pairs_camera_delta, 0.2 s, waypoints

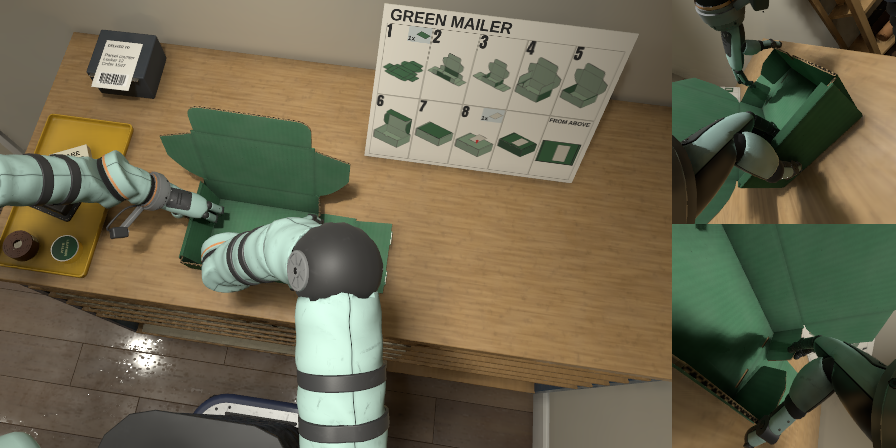R -53 57 924, 46 49 74, 34 -87 36, 81, tips 13 -21 98, 18 97 99, 2 98 100. L -254 -13 978, 1 21 98, -100 -8 2, 21, tips 13 -24 105, 18 -58 105, 3 -58 105. Base. Camera 950, 0 -35 -94

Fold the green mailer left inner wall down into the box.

R: position x=-1 y=+3 z=+7 rotation rx=+0.0 ry=-0.4 rz=-0.5 thumb thumb_x=+0 thumb_y=+10 thumb_z=+3 index index_x=-1 index_y=-7 index_z=+3 middle middle_x=+1 middle_y=-5 middle_z=+1 | L: position x=+0 y=+0 z=+1 grip=-1 thumb thumb_x=+0 thumb_y=-1 thumb_z=+0 index index_x=+0 index_y=+0 index_z=+0 middle middle_x=-1 middle_y=+0 middle_z=+0 | base forward=+0 left=+0 turn_left=+0.0
